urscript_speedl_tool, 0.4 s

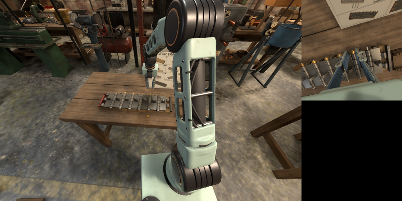R -3 520 576, 1 99 11, 100 0 -8, 25. Base. Camera 641, 0 77 64, 100 0 0

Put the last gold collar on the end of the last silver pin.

speedl(in_tool([0.000, 0.000, 0.000, 0.00, 0.00, 0.00]), a=5)
rq_move(209)
set_base([-0.008, -0.047, 0.000])
